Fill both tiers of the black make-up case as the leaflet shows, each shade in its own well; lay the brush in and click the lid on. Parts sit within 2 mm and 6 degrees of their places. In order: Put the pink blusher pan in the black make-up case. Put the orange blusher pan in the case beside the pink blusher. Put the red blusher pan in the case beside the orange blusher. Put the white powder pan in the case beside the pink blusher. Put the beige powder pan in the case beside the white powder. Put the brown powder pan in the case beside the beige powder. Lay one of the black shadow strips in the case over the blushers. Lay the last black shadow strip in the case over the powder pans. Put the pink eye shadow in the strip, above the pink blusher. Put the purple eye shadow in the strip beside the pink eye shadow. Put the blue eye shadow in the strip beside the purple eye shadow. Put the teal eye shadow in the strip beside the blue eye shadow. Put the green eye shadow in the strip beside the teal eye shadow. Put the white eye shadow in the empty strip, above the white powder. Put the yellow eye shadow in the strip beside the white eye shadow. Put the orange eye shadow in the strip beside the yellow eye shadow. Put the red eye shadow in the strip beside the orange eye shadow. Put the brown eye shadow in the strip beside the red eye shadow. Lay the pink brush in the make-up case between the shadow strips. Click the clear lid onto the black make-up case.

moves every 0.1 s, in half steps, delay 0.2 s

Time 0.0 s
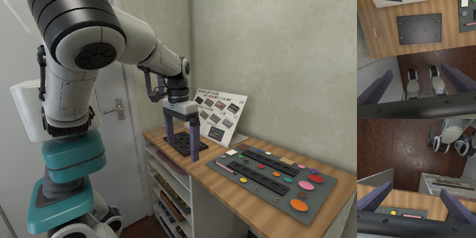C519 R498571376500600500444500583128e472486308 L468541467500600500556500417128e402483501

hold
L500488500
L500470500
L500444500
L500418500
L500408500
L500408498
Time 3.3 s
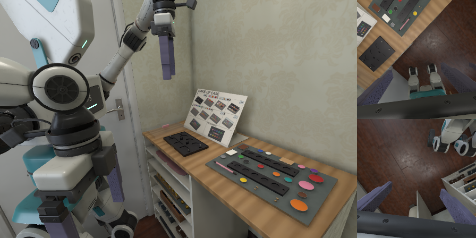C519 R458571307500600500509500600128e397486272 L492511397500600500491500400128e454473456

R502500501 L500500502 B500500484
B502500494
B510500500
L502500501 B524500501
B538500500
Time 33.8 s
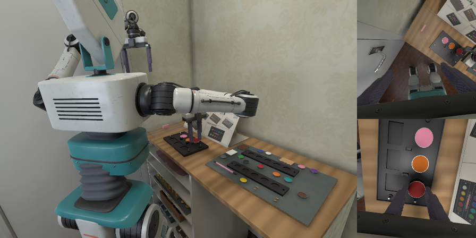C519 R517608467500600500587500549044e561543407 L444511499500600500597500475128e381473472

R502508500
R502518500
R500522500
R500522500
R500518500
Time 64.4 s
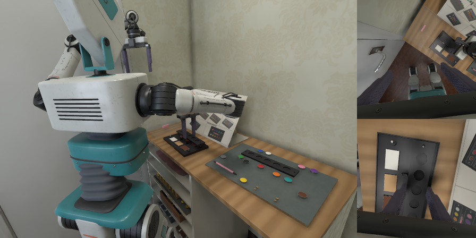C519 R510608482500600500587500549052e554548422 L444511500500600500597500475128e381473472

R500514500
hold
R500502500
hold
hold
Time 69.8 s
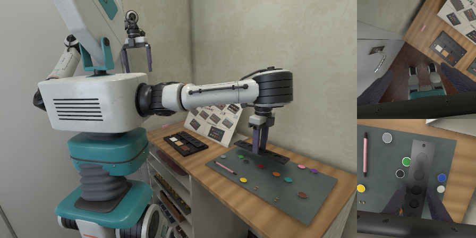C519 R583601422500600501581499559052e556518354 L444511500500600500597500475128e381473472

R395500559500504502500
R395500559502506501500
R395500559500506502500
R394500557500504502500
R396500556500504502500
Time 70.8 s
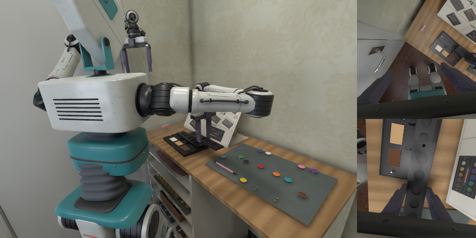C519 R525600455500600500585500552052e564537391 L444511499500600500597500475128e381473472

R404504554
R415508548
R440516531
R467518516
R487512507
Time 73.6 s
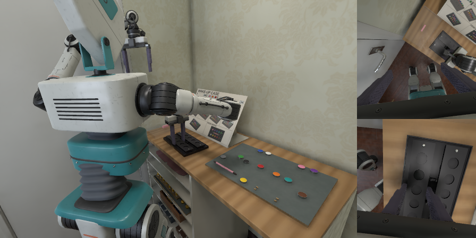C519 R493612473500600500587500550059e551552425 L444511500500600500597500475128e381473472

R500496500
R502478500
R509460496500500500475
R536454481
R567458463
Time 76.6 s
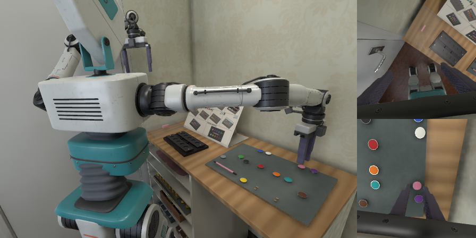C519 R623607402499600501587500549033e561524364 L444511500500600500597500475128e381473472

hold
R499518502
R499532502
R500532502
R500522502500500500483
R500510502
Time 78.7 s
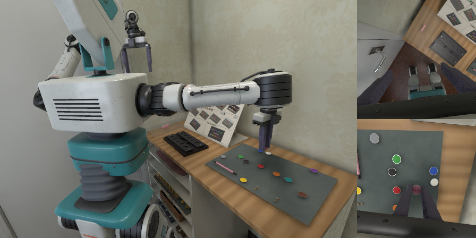C519 R589600424501600500587499549025e558519357 L444511499500600500597500475128e381474472

R397500566
R399502568
R402502569
R405500573
R408500578
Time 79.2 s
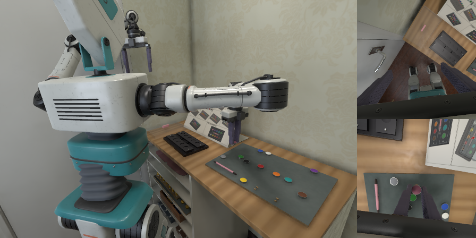C519 R560600442500600500587500549025e562525367 L444511499500600500597500475128e381473472

R411500582
R413500583e493538613
R414500585
R414500587502498500500
R414502585
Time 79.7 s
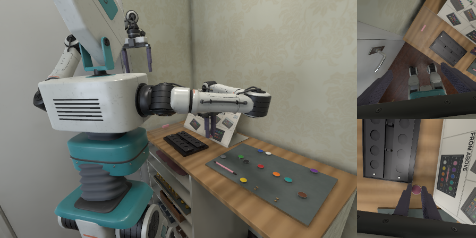C519 R537600462500600500587500549025e564538395 L444511500500600500597500475128e381473472

R416500584
R415502583
R421506579
R431510570
R452518547502500501500
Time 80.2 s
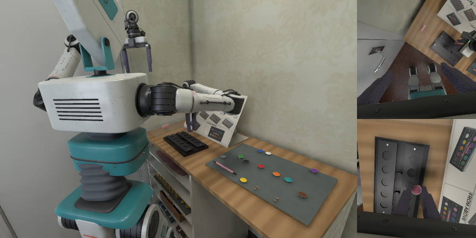C519 R511601488500600499587500549025e552545427 L444511500500600500597500475128e381473472

R475524525
R492516510
hold
hold
hold
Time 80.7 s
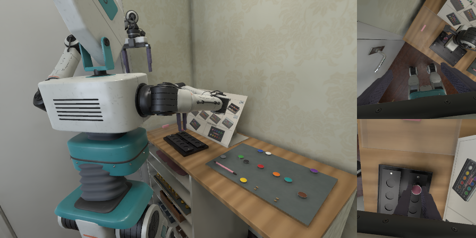C519 R500605500500600500587500549025e543548439 L444511499500600500597500475128e381474472

R502510500
R500520500
R500520500
R500516500
R500514498
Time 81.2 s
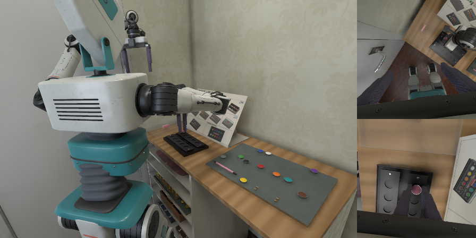C519 R500607500500600500587500549025e543548438 L444511500500600500597500475128e381474472

R500512498
R500508500
hold
hold
R500496502
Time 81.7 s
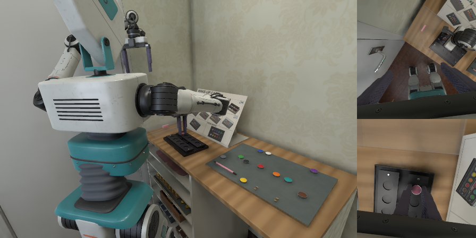C519 R500610499500600500587500549025e543550438 L444511500500600500597500475128e381474472

R500494502
hold
R500500500
R500504500
R500506500
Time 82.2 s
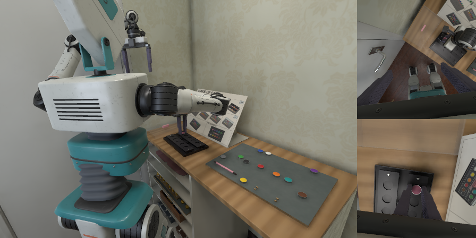C519 R500610500500600500587500549025e543550438 L444511500500600500597500475128e381474472

hold
hold
R500500500500500500510
R500500500500500500507
hold
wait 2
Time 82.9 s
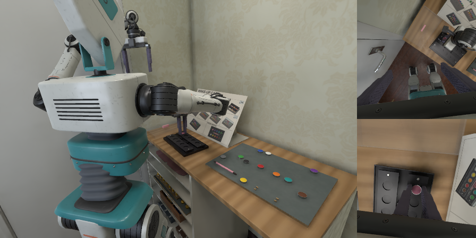C519 R500610500500600500587500549025e543550438 L444511500500600500597500475128e381474472

hold
R500498500
R502480500
R508462492
R530456470
R553462448
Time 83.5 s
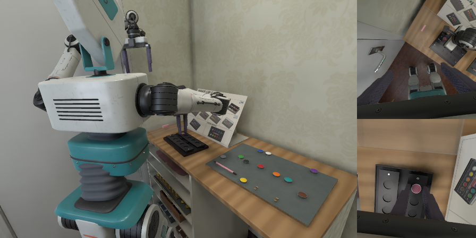C519 R500609500500600500587500549032e543549438 L444511500500600500597500475128e381474472

R571476429
R579490421
R582496416
R584500416
R584500416
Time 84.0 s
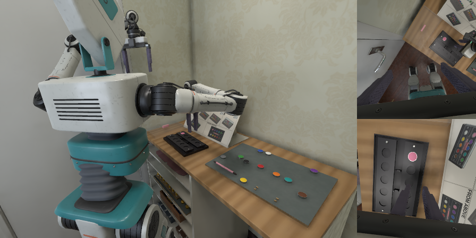C519 R518600482500600501587500549032e555545421 L444511499500600500597500475128e381474472

R584500416
R585500417
R585500417
R587500417
R588500421
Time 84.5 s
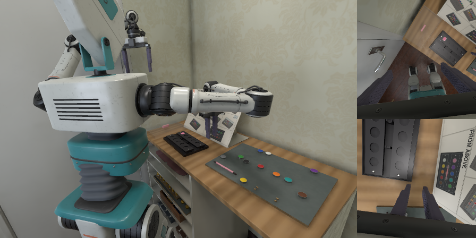C519 R541600458500600501587500549032e564536389 L444511499500600500597500475128e381474472

R591500424
R593500426498500499500
R596500429e480468445
R599500433e480476453
R600500436e485486465
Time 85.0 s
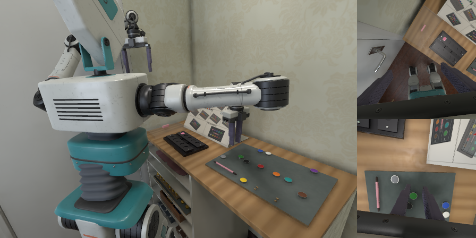C519 R566600436500600500587500550032e561523364 L444511499500600500597500475128e381474472

R600500436e488486474
R600500438e492492485
R600502436
R600500438
R602500436
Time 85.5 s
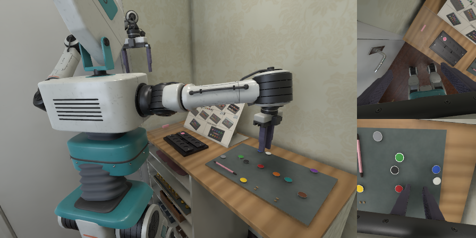C519 R591600420499600500587500549032e557518355 L444511499500600500597500475128e381473472

R600502438
R598506439
R591512443
R577520452
R549528472
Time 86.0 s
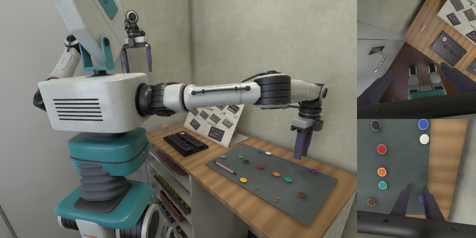C519 R619601402499600501587501549032e559521359 L444511500500600500597500475128e381473472

R522532488
R508520498
R502506501
hold
hold
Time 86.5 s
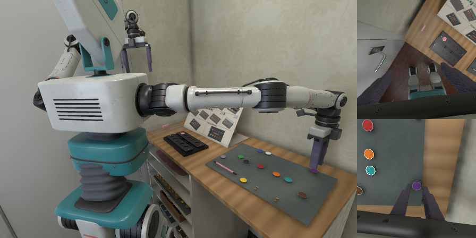C519 R631607395500600500587500549032e562526368 L444511500500600500597500475128e381473472

R500518502500502500500
R499534502
R499532502
R500520500500500500484
R500510500
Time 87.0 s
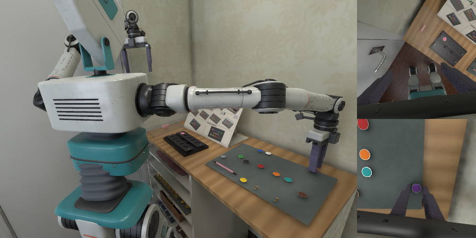C519 R631612395500600500587500549032e562527369 L444511500500600500597500475128e381473472

hold
hold
hold
hold
R500496500
R500478502
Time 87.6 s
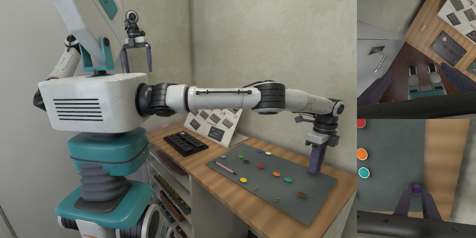C519 R631613395500600500587500549025e562528370 L444511500500600500597500475128e381473472

R495458505
R472448521
R445448538
R425462555e483478455
R409480567
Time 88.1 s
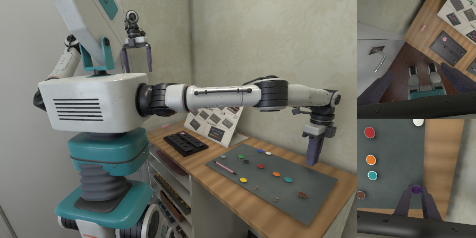C519 R627604398500600500587500549025e561524365 L444511499500600500597500475128e381473472

R403494573
R403500573
R403500573
R401502574
R401502574
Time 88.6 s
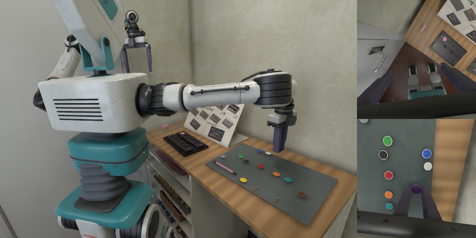C519 R602600417501600500587499549025e558520357 L444511500500600500597500475128e381473472

R403502573500498502500
R403500573
R403500573
R405500573
R405502573
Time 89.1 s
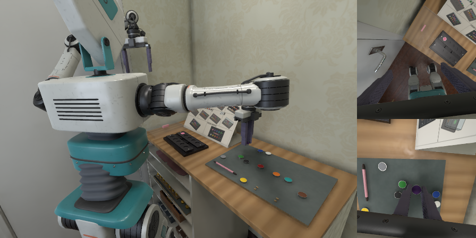C519 R574600438501600500587500549025e560522363 L444511499500600500597500475128e381473472

R403502573
R403500573
R405500573e502534592
R403500573e494532600
R403498573
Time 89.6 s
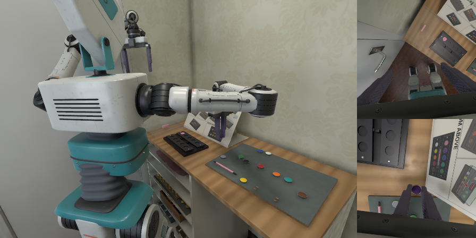C519 R547600459500600500587500549025e564534383 L444511499500600500597500475128e381473472

R404502571
R405502573
R404502571
R409506567
R420510561502500501500
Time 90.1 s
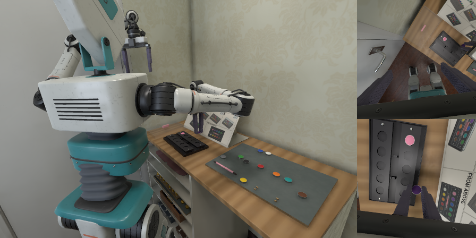C519 R521600479500600499587500549025e559543412 L444511499500600500597500475128e381473472

R446518540
R472522521
R489516507
hold
hold
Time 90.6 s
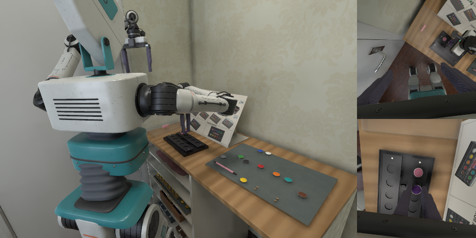C519 R505604491500600500587500549025e549548431 L444511500500600500597500475128e381473472

hold
R500510500
R502520500
R500520500
R500518500
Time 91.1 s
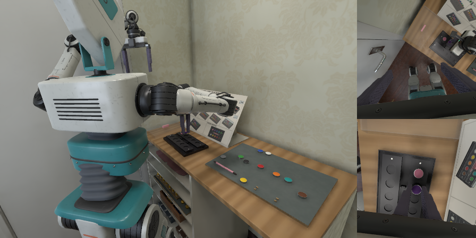C519 R505606491500600500587500549025e549548430 L444511499500600500597500475128e381473472

R500514500
R500512500
hold
R500502500
hold
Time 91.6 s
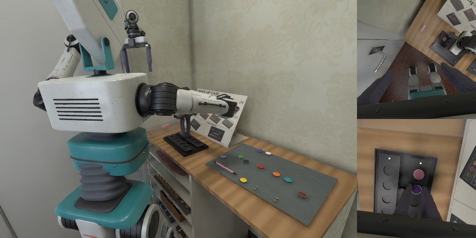C519 R505610491500600500587500549025e549550430 L444511500500600500597500475128e381473472

hold
hold
R500500500500500500510
R500500500500500500507
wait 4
R501488498
R505468495
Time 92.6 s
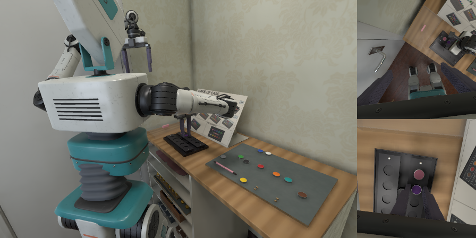C519 R505610491500600500587500549032e549550430 L444511500500600500597500475128e381473472

R520456479
R541458449
R561470423
R572484408
R580494404
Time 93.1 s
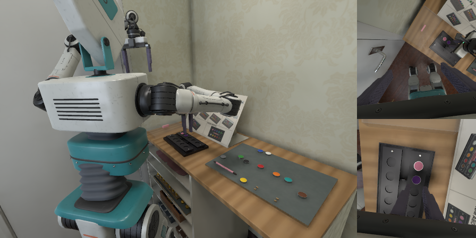C519 R510602485500600501587500549032e553547424 L444511500500600500597500475128e381473472

R586500407
R593500416
R601500426
R610500438
R616502451
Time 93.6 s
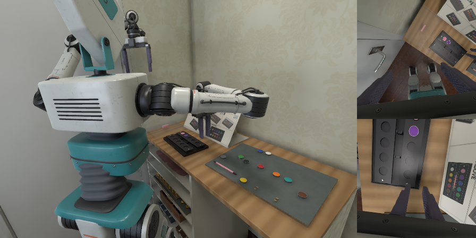C519 R532600460500600501587500549032e564537391 L444511499500600500597500475128e381473472

R618500461
R621500466
R622502470
R623502472500500498500
R619506473
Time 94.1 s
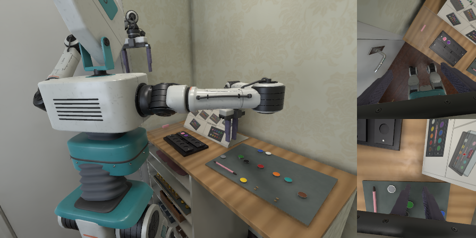C519 R565600446499600500587501549032e563527371 L444511500500600500597500475128e381473472

R607516474
R580524480
R543532491
R516528498
hold
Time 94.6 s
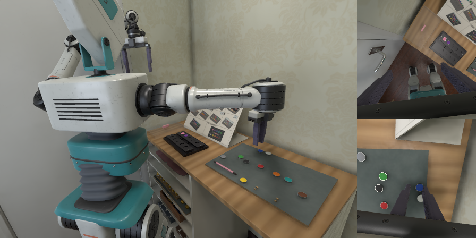C519 R594603439499600501587501549032e563527371 L444511499500600500597500475128e381473472

R500502502
hold
hold
hold
R498518500
R499532502
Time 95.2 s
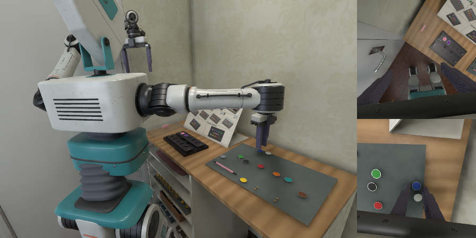C519 R597607438500600500587500549032e563528372 L444511500500600500597500475128e381473472

R500532502
R500522500500500500484
R498510500
hold
R500500500
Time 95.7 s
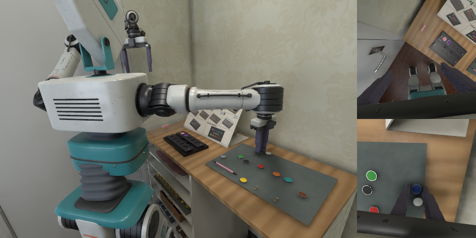C519 R596613439500600500587500549032e563529373 L444511500500600500597500475128e381473472

hold
hold
R500496500
R500480500
R494460501
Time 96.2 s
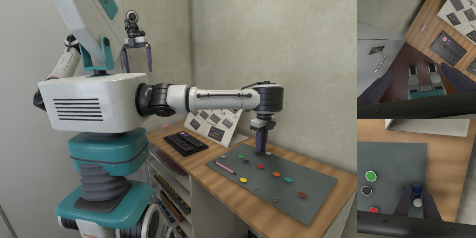C519 R596613439500600500587500549025e563529373 L444511500500600500597500475128e381473472

R471448509
R445448518
R417462524
R398478531
R391492533
